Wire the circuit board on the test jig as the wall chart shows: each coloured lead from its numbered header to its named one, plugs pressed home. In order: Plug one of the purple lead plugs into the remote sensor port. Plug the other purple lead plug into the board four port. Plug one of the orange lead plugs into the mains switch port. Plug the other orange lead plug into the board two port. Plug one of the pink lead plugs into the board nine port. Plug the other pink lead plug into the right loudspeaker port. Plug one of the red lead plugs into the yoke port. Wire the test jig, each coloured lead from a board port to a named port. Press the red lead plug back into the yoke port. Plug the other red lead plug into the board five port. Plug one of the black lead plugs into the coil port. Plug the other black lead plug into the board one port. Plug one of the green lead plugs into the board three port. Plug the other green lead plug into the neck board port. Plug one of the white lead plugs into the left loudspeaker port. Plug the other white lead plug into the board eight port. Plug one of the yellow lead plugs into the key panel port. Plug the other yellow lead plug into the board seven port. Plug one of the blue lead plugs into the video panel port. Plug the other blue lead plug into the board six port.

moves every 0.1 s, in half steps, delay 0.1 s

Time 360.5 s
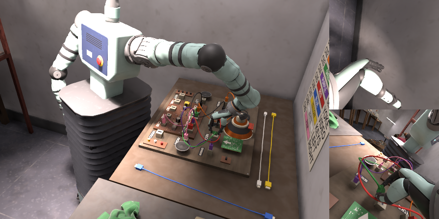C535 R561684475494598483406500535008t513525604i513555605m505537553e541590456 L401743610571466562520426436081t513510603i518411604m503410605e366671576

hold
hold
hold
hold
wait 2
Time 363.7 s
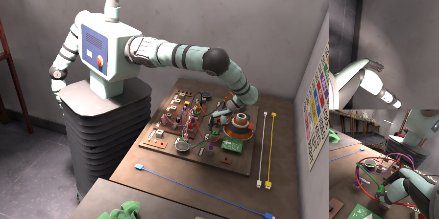C535 R562685476489588454407508536008t513525604i513555605m505537553e547597460 L401743610571466562520426436081t513510603i518411604m503410605e367671576

R501506507480502503500
R499512504
R497514503
R500512503501500499500
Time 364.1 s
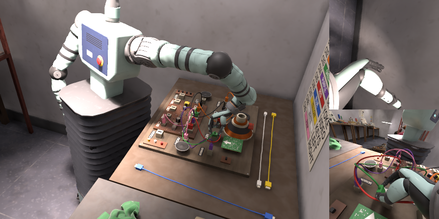C535 R562688477488583446407510536008t513525604i513555605m505537553e550601463 L401743610571466562520426436081t513510603i518411604m503410605e367671576

R501506507511498494500
R500496508520498492500
R500492508526498489500
R501492507528496489500
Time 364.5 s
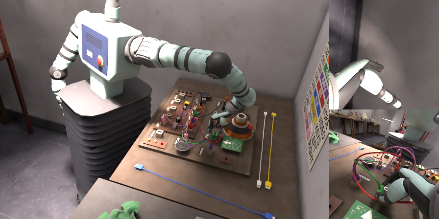C535 R563689478493590457407510536008t514525604i513555605m505537553e548598460 L401743610571466562520426436081t513510603i518411604m503410605e366671576

R501492507527496490500
R501494507526498489500
R500496506526498489500
R500496506523498492500
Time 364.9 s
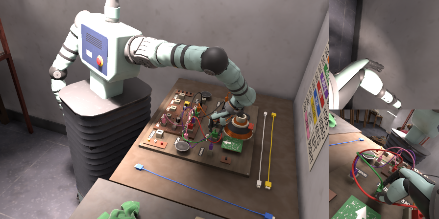C535 R563689480502597476407510536008t514526604i513554605m505537553e543593457 L401743610571466562520426436081t513510603i518411604m503410605e366671576

R500496506518498493500
R501496504513498496500
R501494504507500499500
R500492506
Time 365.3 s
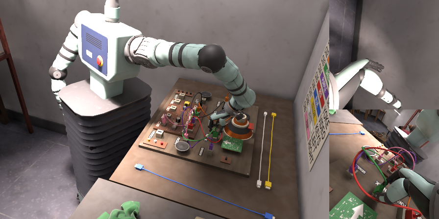C535 R563688481505599486407510536008t514525604i514555605m505537553e542591456 L401743609571466562520426436081t513510603i518411604m503410605e366671576

R499482504
R499474504
R501482510
R505496514
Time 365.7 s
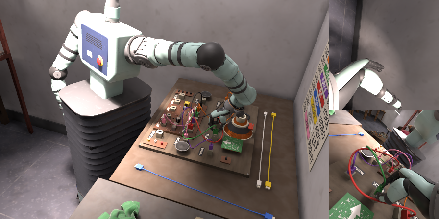C535 R564685482505599487407510536008t514525604i513555605m505537553e540589456 L401743610571466562520426436081t513510603i518411604m503410605e366671576

R504502513
R501504507
hold
R499498501
